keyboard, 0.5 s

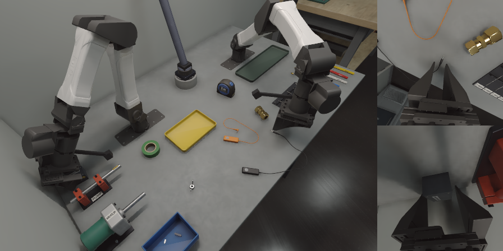R -421 610 304, -51 79 -34, 56 0 -83, 66. L 262 586 472, -5 99 -13, 46 14 87, 24. Camera 626, -5 77 64, 100 7 0

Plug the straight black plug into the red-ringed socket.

R> a2 r1 s2 k1 L> d3 f9 s2 e8
